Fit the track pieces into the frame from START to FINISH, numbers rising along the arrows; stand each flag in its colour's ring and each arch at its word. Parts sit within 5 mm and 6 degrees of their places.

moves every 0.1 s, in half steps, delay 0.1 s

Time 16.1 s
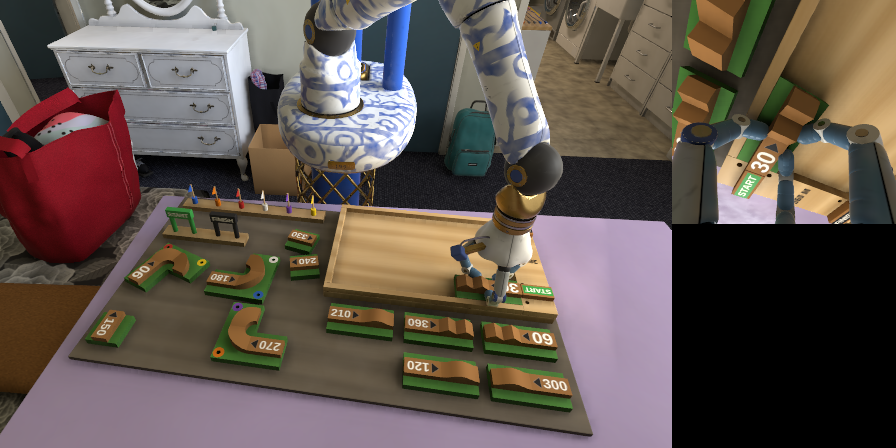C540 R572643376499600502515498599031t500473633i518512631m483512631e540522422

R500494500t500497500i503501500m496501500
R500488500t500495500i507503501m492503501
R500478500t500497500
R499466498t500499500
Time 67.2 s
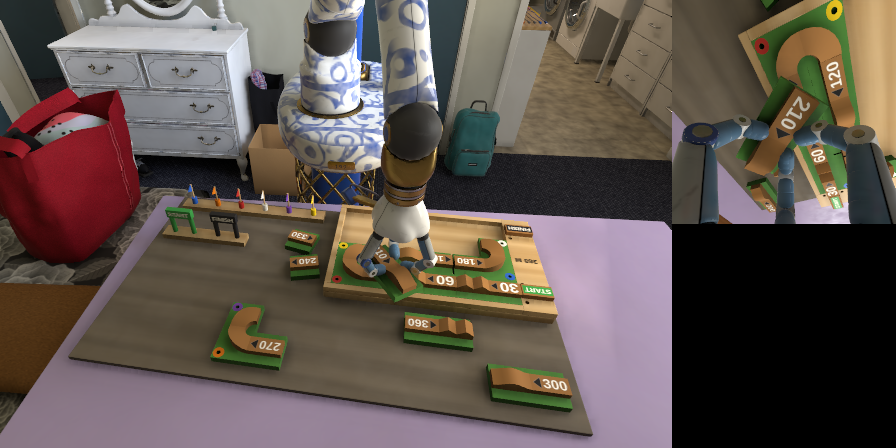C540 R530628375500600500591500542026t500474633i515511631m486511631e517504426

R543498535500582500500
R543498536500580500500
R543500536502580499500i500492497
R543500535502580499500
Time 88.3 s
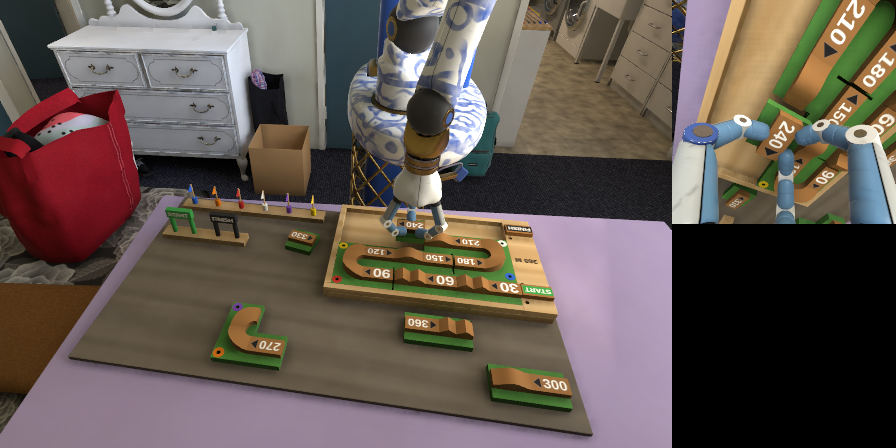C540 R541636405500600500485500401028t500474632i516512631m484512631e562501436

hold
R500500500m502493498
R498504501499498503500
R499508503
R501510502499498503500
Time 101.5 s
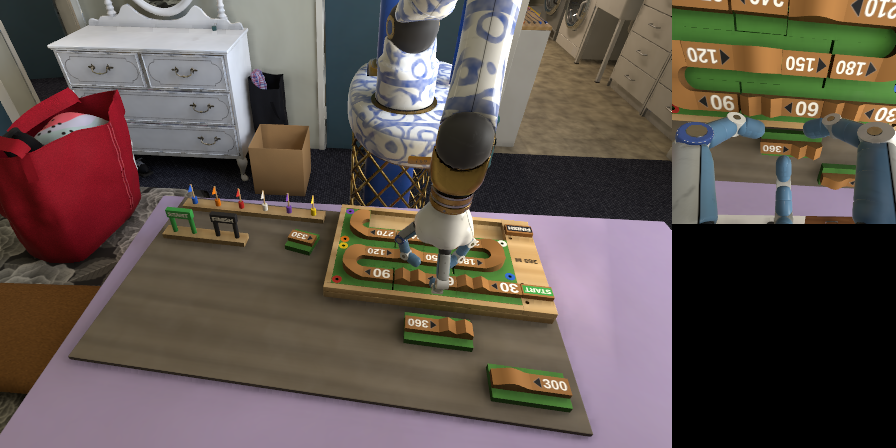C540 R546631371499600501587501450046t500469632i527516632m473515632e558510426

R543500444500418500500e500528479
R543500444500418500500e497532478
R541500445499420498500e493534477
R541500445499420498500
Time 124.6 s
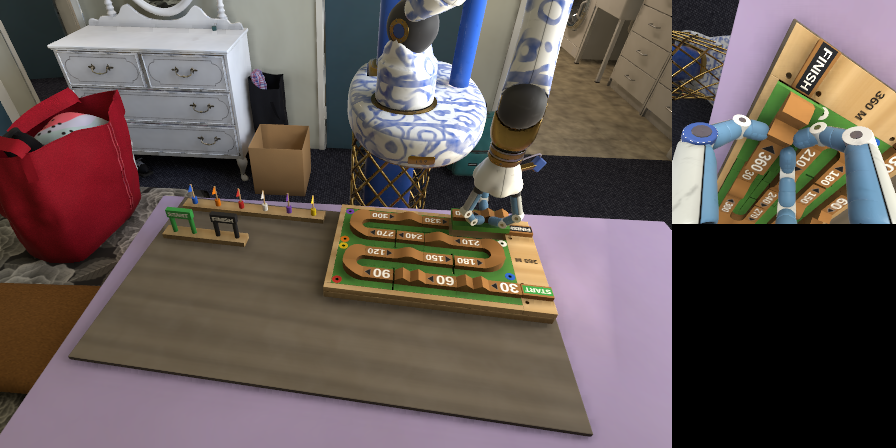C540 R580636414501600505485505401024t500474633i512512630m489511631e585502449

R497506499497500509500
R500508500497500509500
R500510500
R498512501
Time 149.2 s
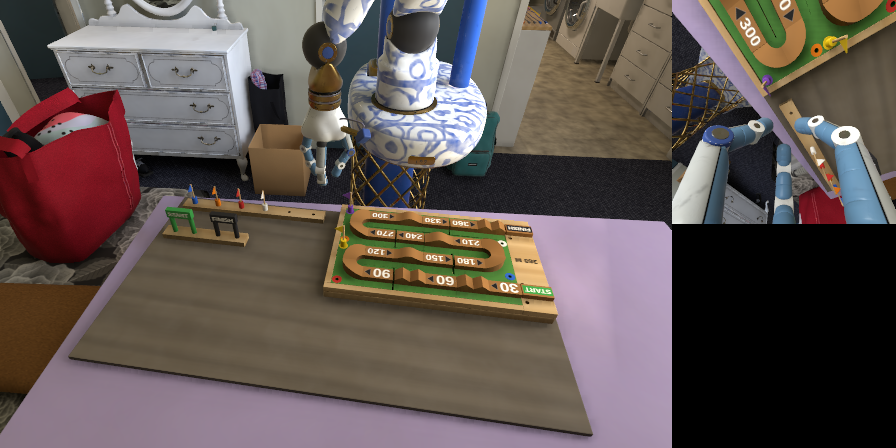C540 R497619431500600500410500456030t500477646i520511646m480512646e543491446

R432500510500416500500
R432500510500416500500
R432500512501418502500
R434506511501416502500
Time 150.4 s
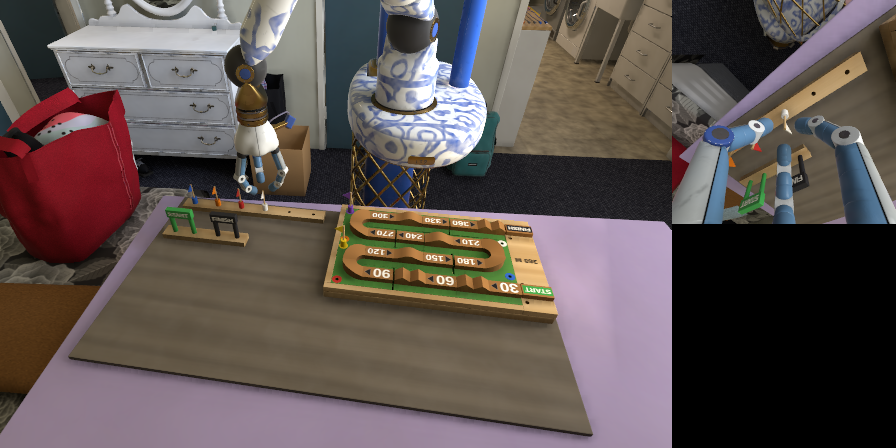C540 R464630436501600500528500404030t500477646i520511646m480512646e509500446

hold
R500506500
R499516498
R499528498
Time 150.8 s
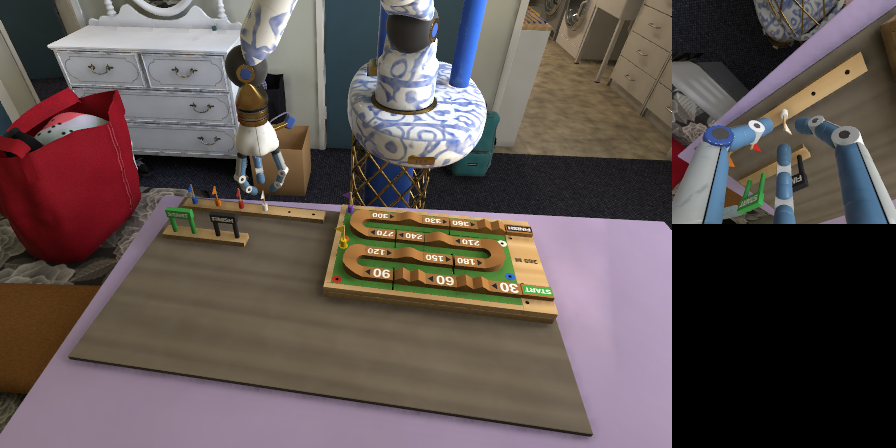C540 R464630435500600500529500404030t500477646i520511646m480512646e509500446

R502538499
R502540499
R500538500
R500530500
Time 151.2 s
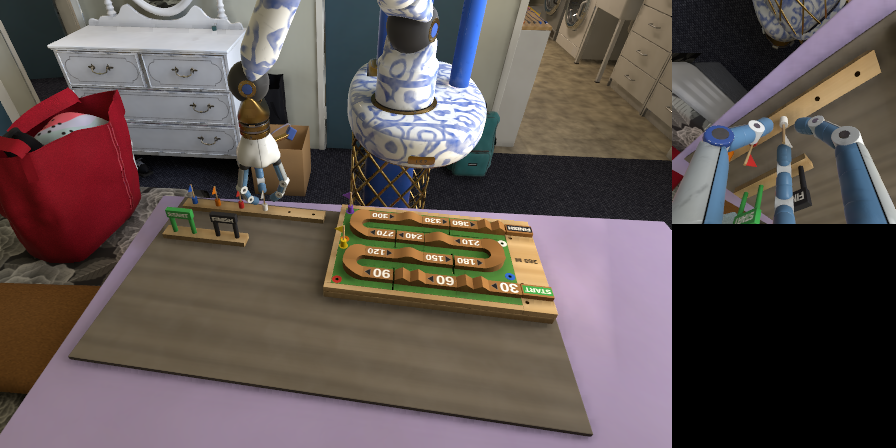C540 R464637435500600500529500404030t500477646i520511646m480512646e505505444

R500522500t500502500i498499500m502499500
R500512500t500505500i496498500m504498500
R500506500
Rt500505500i496498500m504498500
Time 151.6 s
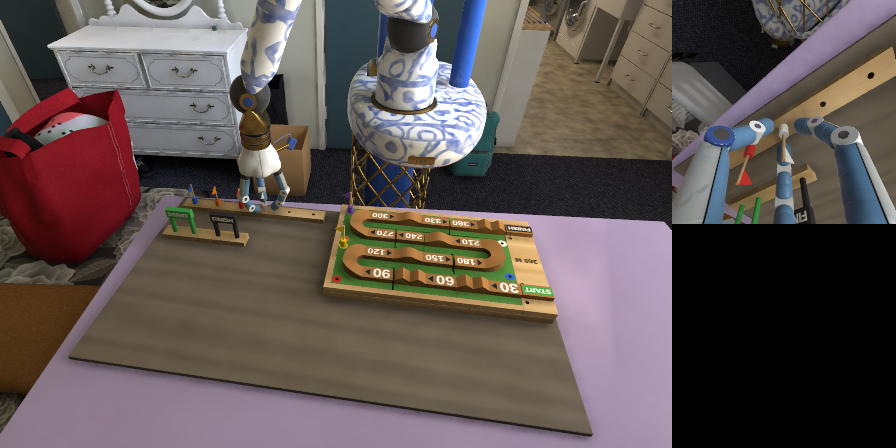C540 R464642435500600500528500404027t500479646i518511647m481511646e502508443

Rt500505500i496498500m504498500
Rt500505500i496498500m504498500
Rt500505500i496497500m504497500
Rt500505500i496497500m504497500
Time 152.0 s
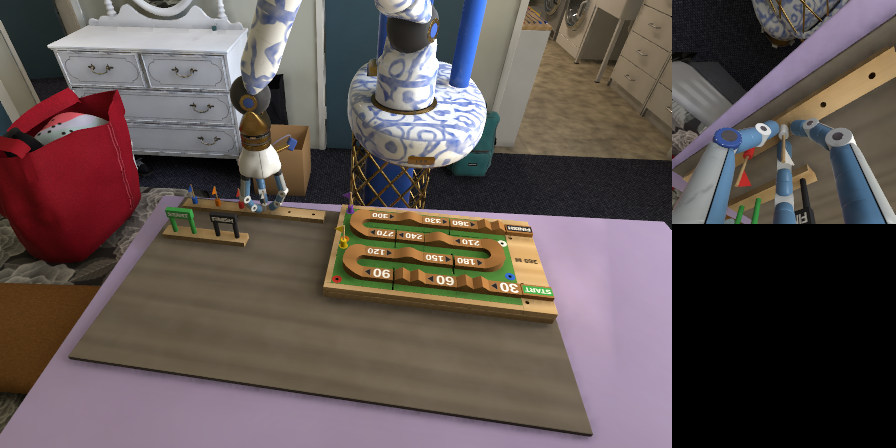C540 R464642435500600500529500404016t500485646i514508647m486509647e502508443

Rt500505500i496497500m504497500
Rt500503500i495497500m504497500
Rt500502499i496498498m504498498
Rt500505496i492496495m508496495
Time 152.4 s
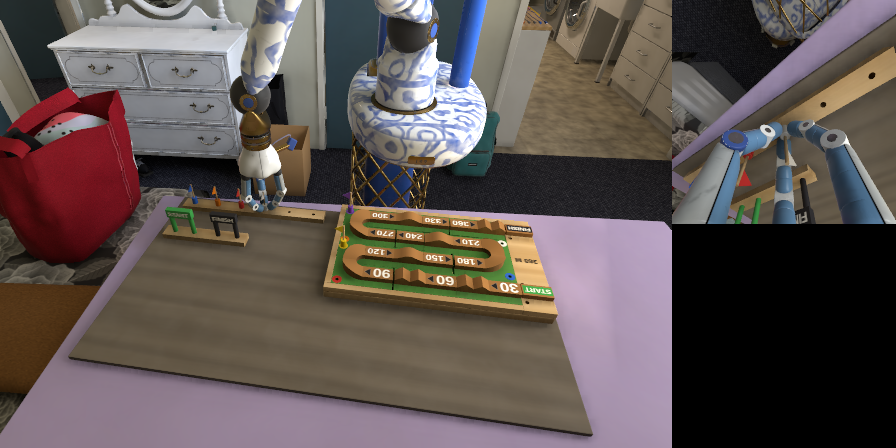C540 R464642435500600500528500404009t500489647i511506648m488507647e502508443

Rt500508495i490495493m510495493
R500498500m509495494
R500488500t500507497
R502474499i491495495
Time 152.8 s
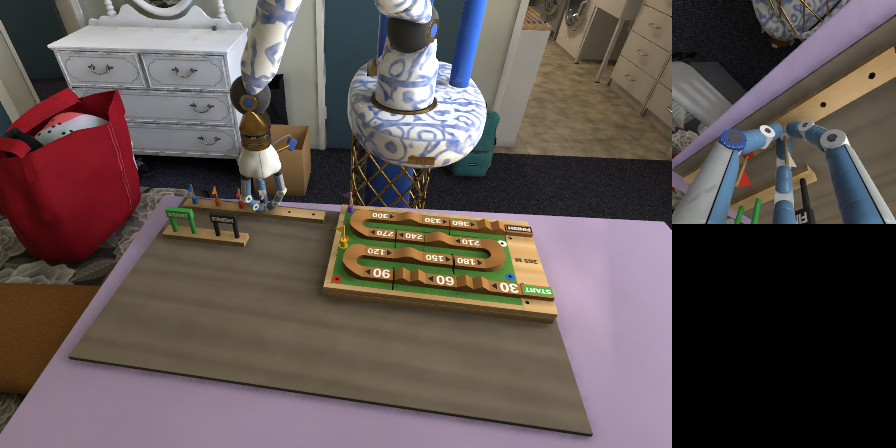C540 R464642435500600500528500404007t500490646i510506646m489506646e502508443

R510450499499502498500
R522430495500508500500
R544418488500516500500
R569420480500524500500e595446513
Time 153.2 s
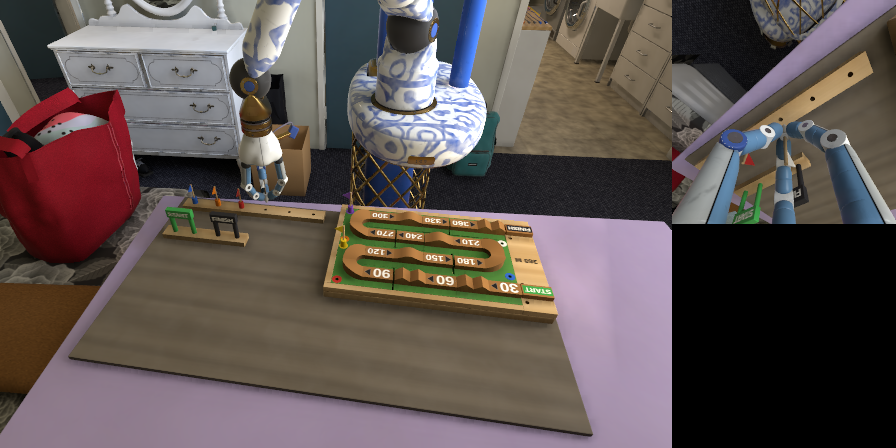C540 R466633435500600500526500404007t500490646i510506646m489506646e508501446

R593438474501534497500e600454511
R612458468501542497500e598464510
R621480465501544497500
R625494465500546500500
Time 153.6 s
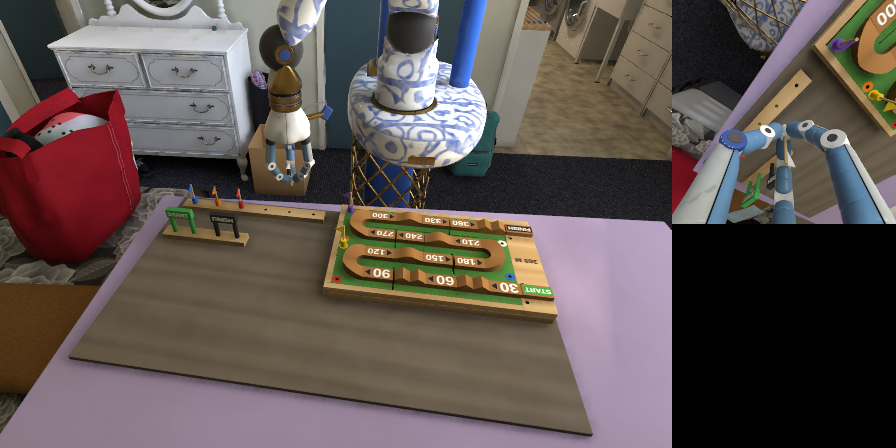C540 R484620430500600499504499400007t500490646i510506646m489506646e528491449

R625500465500546500500
R625500465501546497500
R624500466501544497500
R624500466499546498500
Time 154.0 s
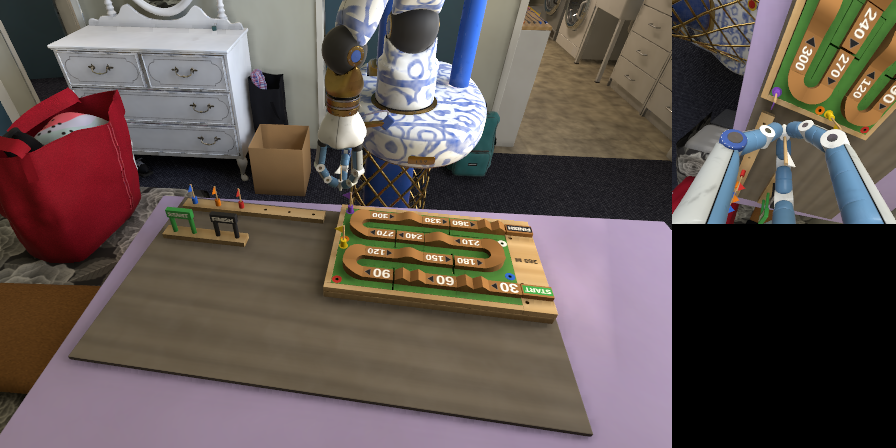C540 R510619424500600500471500404007t500490646i510506646m489506646e545488451

R625500465499546498500e578502514
R624498466499546498500e580508514
R624498466499546498500e581510516
R625500465499544498500
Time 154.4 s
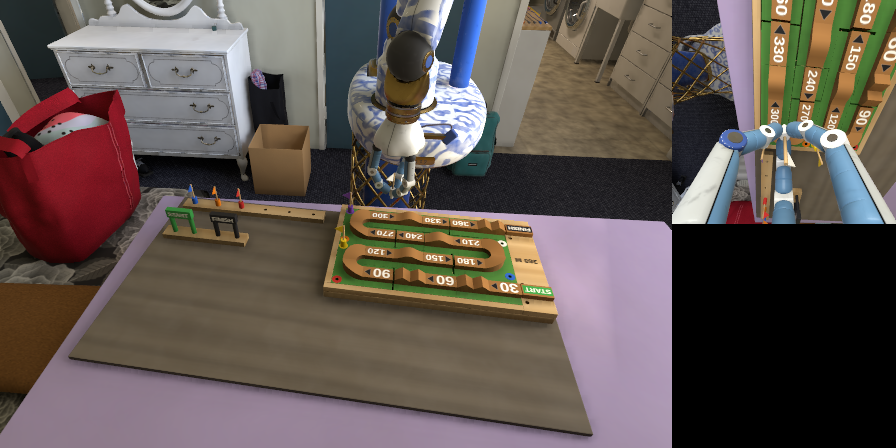C540 R535619417499600500442500418007t500490646i510506646m489506646e562489454

R625506465499544498500
R625512465499546498500
R624528466499546496500
R620544467499544496500
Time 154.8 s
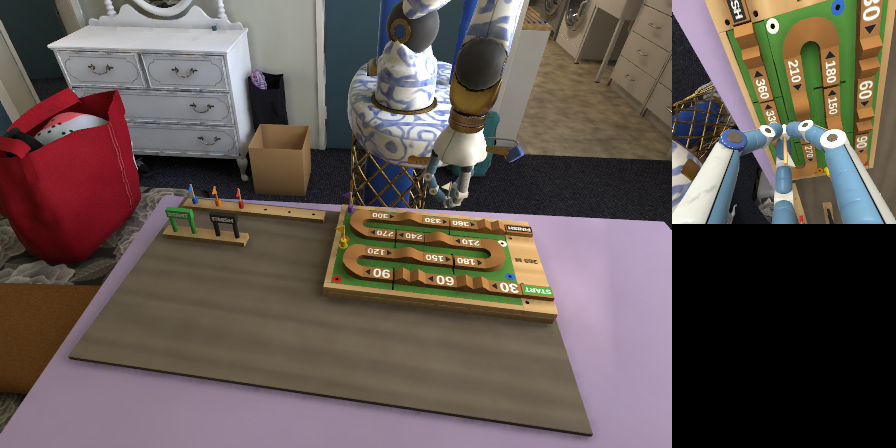C540 R561620411499600501419500441007t500490646i510506646m489506646e579493457

R604556470499538498500e577560485
R587558476499530498500e568560484
R560546483499522498500
R536530488499514498500
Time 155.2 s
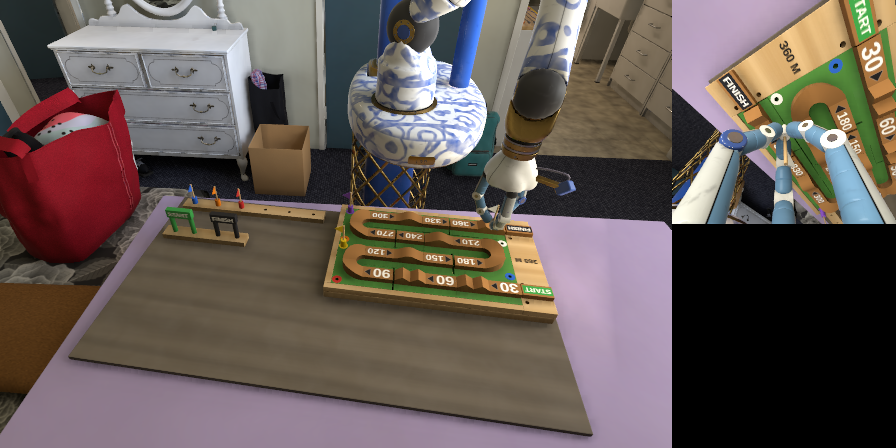C540 R583630406499600501406499466007t500490646i510506646m489506646e595505455

R515514493
hold
R500500500497500499500
R500500500
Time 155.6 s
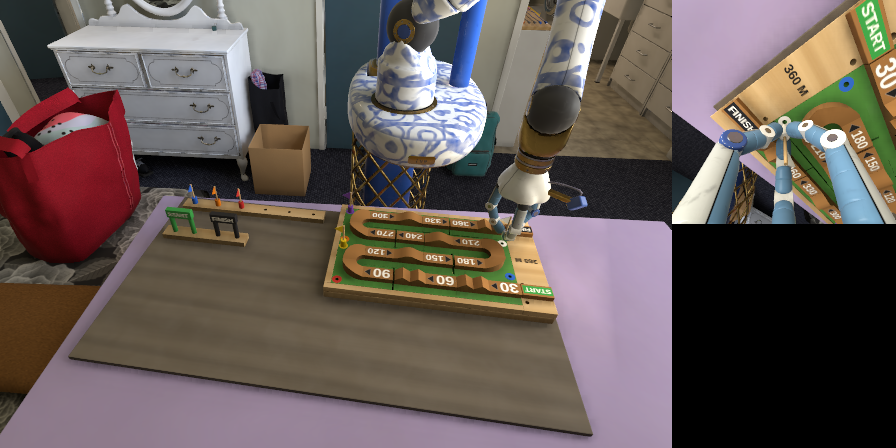C540 R588634404500600501404500472007t500490646i510506646m489506646e599509454

hold
hold
R499502498501494502500
R500502500501490504500t500507496i492495495m509496496
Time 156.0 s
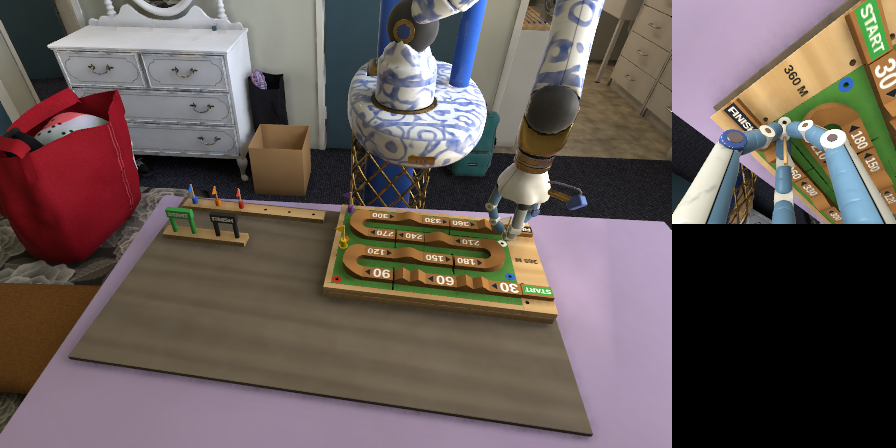C540 R588635404500600500404500471007t500490646i510506646m489506646e598508454

R500506500
R500510500499498503500
R500512500
R500512500500500500500
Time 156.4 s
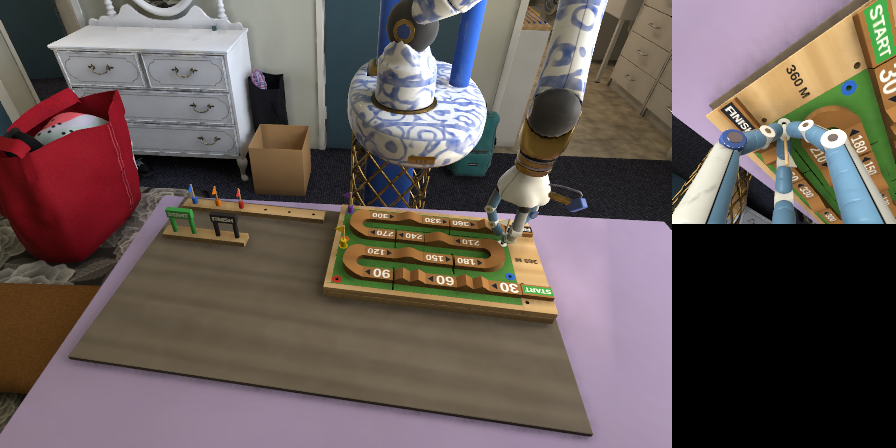C540 R588636404498600500405498467007t500490646i511506646m489506646e599510454

R500512500
R500512500
R500508500
R500504500
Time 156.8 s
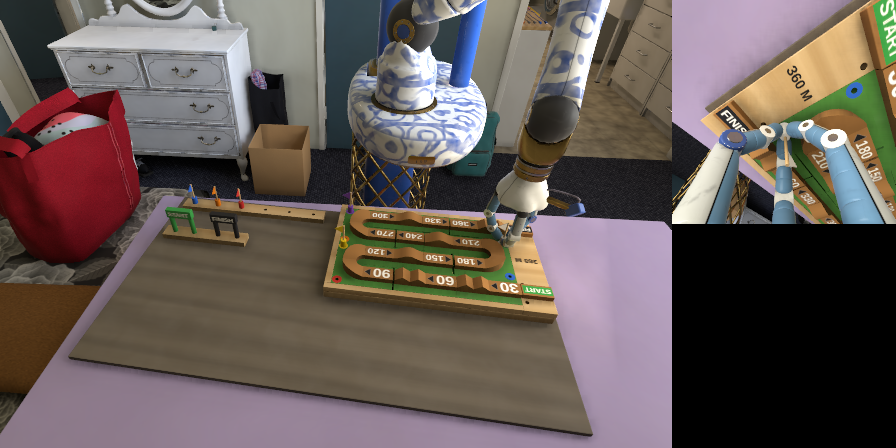C540 R588639404498600500405498467007t500490646i511506646m489506646e600511452

hold
hold
R500500500t500504498i495497497m505497497
Rt500501500i499499500m501499500
R500498500t500499500i501500500m499500500
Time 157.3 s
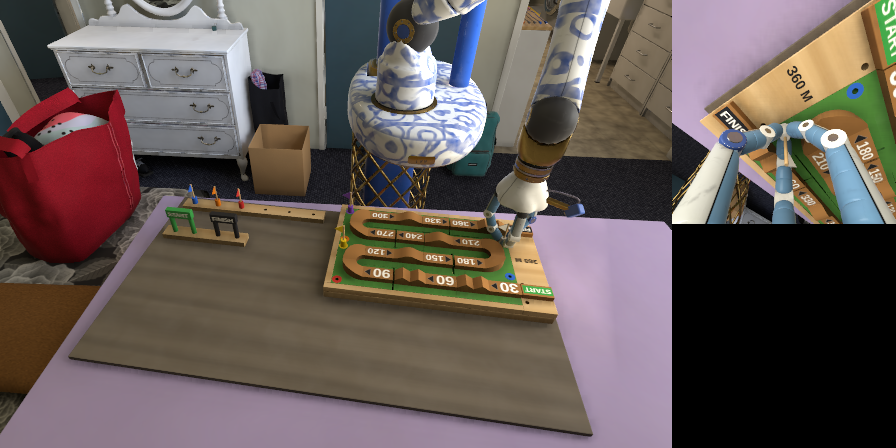C540 R588639404498600500405498467007t500490646i511506646m489506646e600512452

Rt500498500i501501500m499501500
Ri502501500m498501500
Rt500501500i499500500m501500500
R500494500t500497500i503502500m497502500
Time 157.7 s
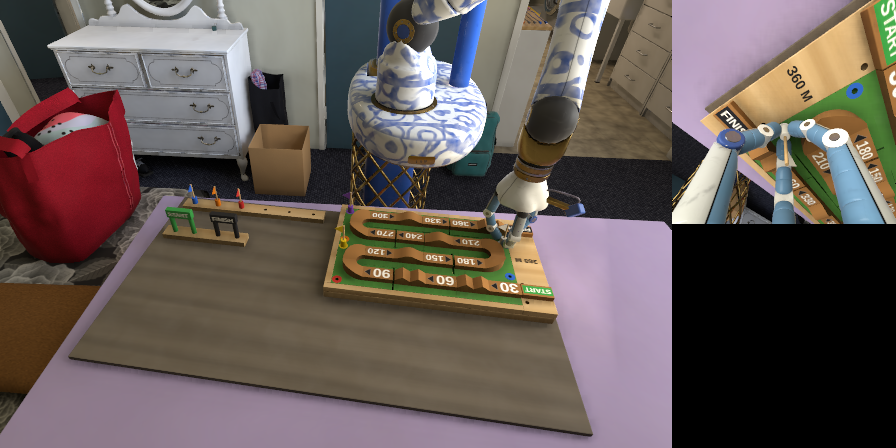C540 R588639404498600500405498467011t500488646i512507646m487507646e600511452

R500488500t500490500i507504500m493504500
R500486500
R500488500t500492500
R500490500i503502500
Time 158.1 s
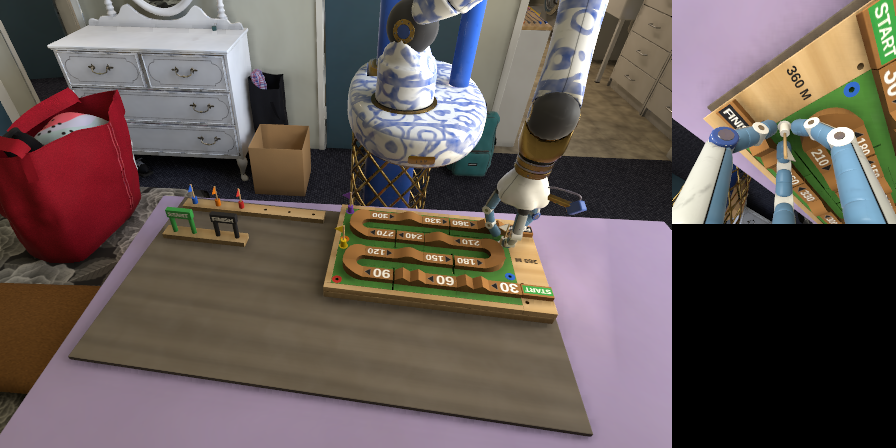C540 R588637404498600500405498467024t500480646i517510646m483510646e599510453

R500490500
R500482500
R498470501
R498448501
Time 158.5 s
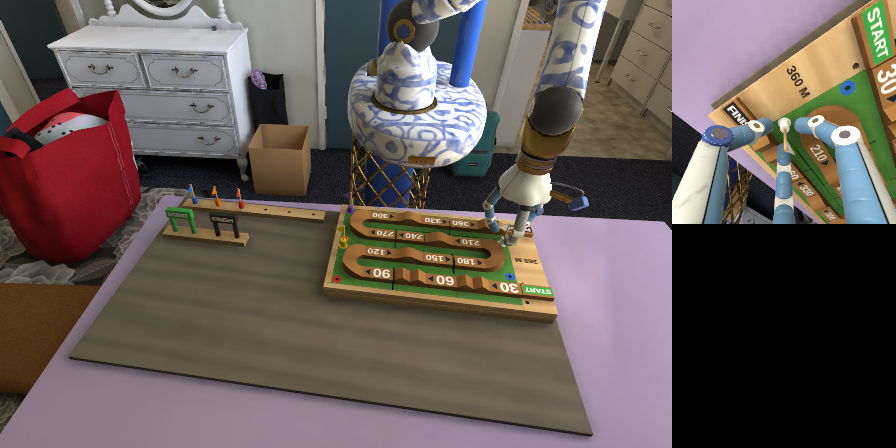C540 R588634404498600500405498467030t500477646i520511646m480511647e599509455

R496430501t500502500i498499500m502499500
R481436506500496500500t500501500m502499499
R461454510500494500500t500504499i494497498m506496498
R433476515501490502500t500503500i497499500m502499500
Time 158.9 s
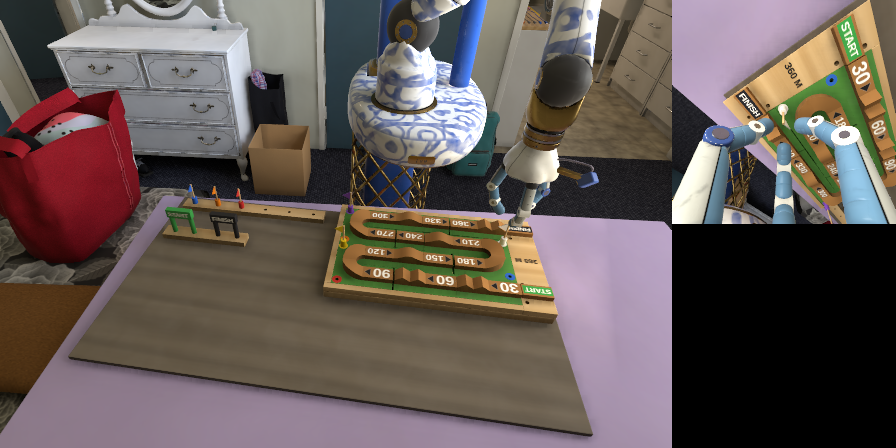C540 R587622405498600500406498466028t500478646i519511646m481511646e595501461

R408492521503484501500t500502499i497498499m503498499e455474491
R387500528502480499500t500500501i501500501m499501501e442472483
R372500533500478500500t500501500i499499500m502499500e430470479
R366500535500478500500t500504499i495497498m505497498
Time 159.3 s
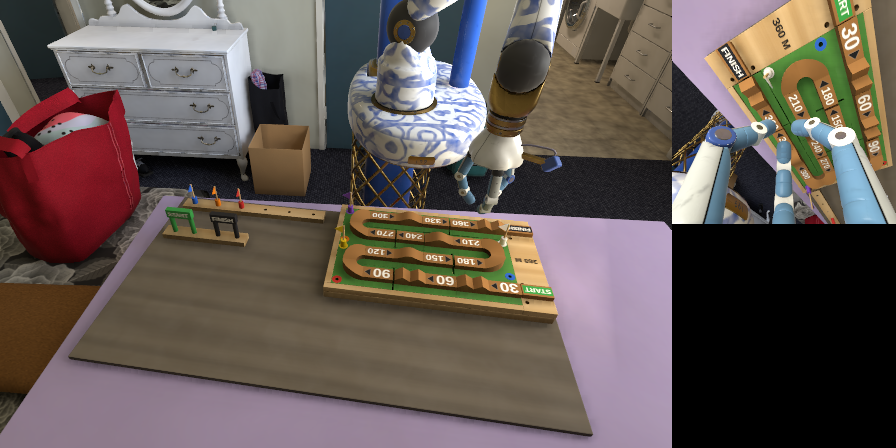C540 R569619408499600500410499457021t500481646i516509646m484509646e585495460

R366500535501478502500t500499500i499500500m500500501
R366500535501476502500t500499501i501501501m498501501
R366500535501476502500
R364500536501478502500
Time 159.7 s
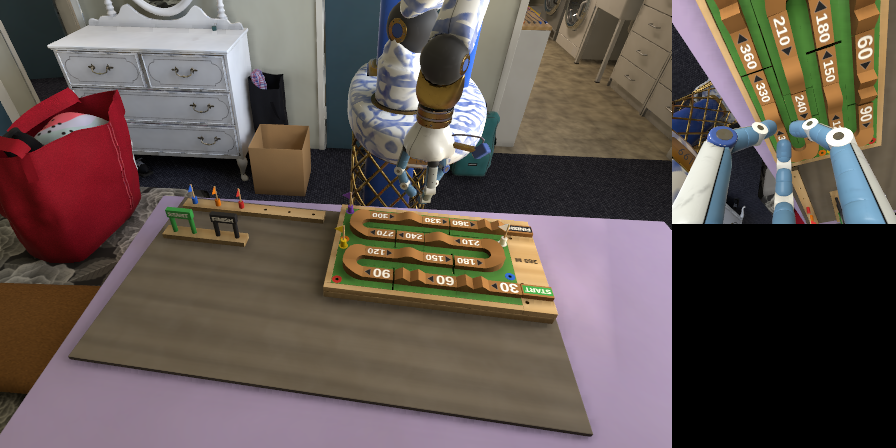C540 R542619415499600499418499442019t500481646i514508646m486508646e567490455

R366500535503478501500e426502474
R366500535503478501500e428506473
R366500533501476502500e424510474
R364500536501476502500e421514477
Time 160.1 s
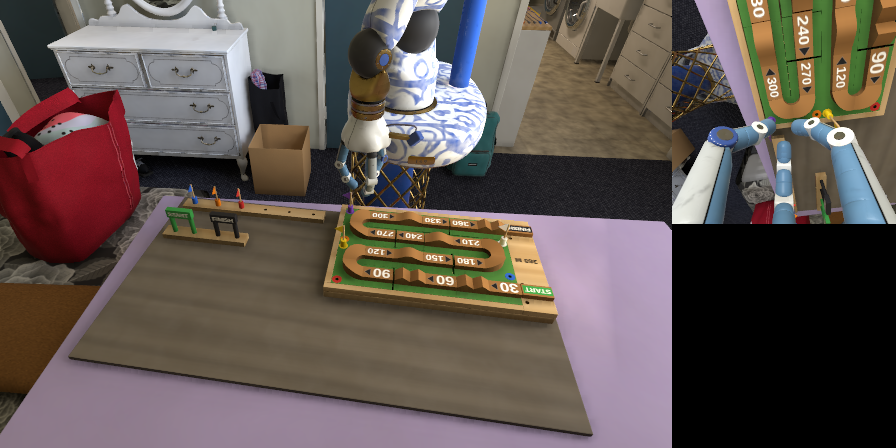C540 R514619422500600500429500430022t500481647i516509647m484509647e551489450

R364500536501478502500
R366500535501478502500
R366502535501478502500
R368508534501476502500
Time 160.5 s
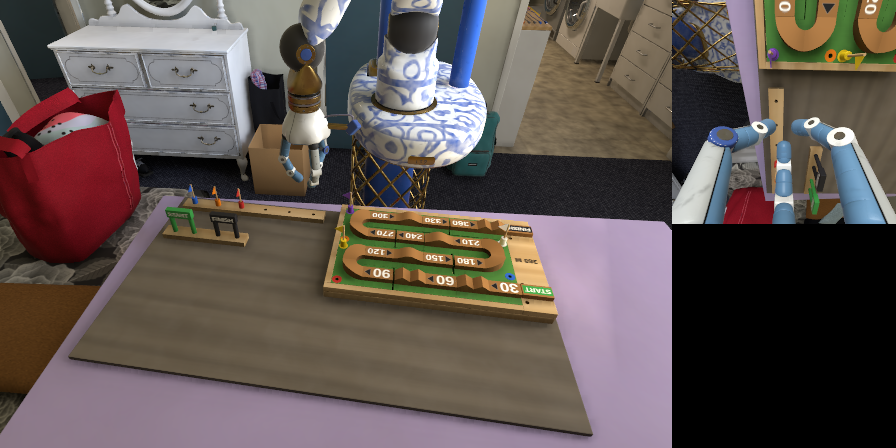C540 R486619429500600499441500419022t500481647i516509647m484509647e533492446

R372516533501478502500
R386532531501480502500e414548482
R406546527501484502500
R434542517501488502500
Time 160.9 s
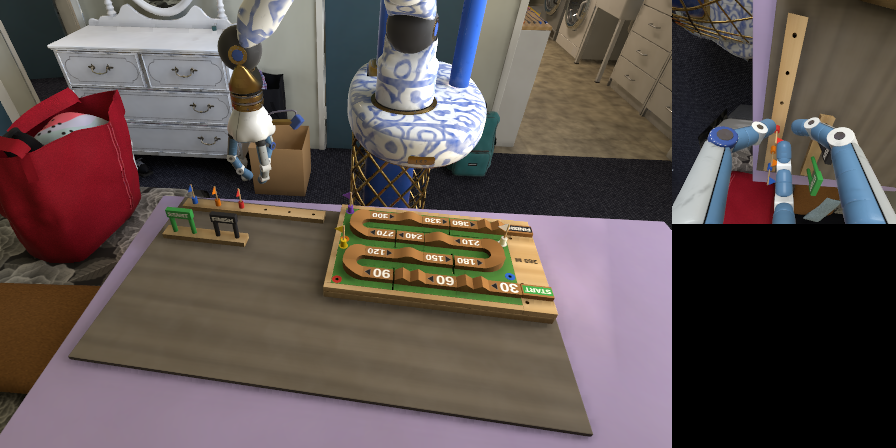C540 R460623435501600500455500411022t500481647i516509647m484509647e514500442

R459530509
R482514502499498503500
hold
hold
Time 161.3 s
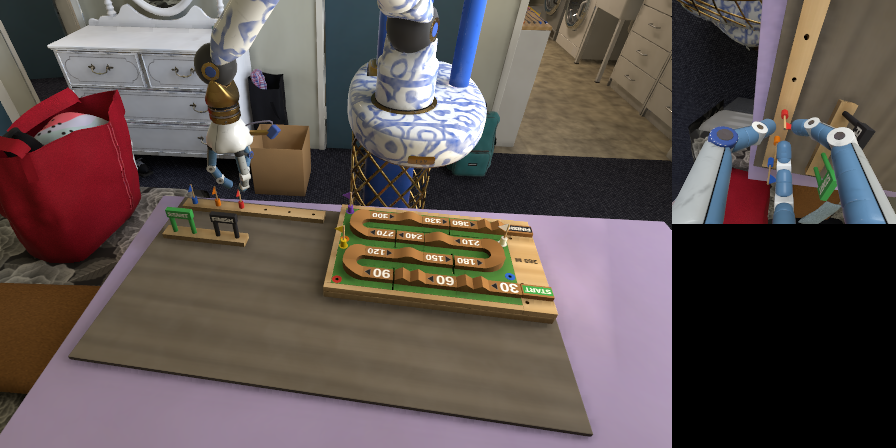C540 R450630437501600500460501408022t500481647i516509647m484509647e505507441

R502500499500500500500
R500500500
hold
hold
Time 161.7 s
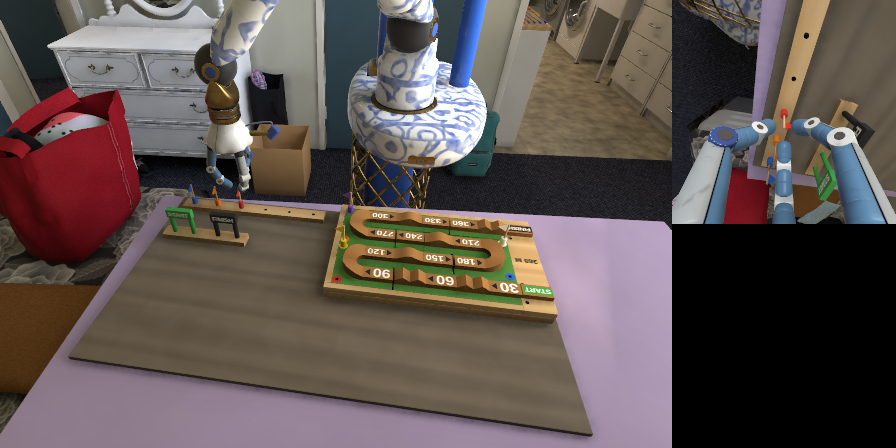C540 R450630437500600500460500408022t500481647i516509647m484509647e505507441

R500506500
R501516497
R501530497
R500538500
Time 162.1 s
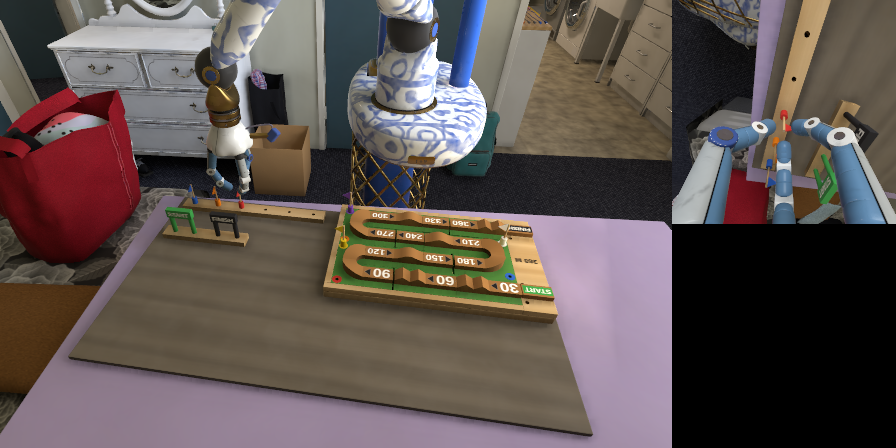C540 R450632437500600500460500408022t500481647i516509647m484509647e504508441

R498540501
R500538500
R500530500
R502522499t500503500i498499500m502499500
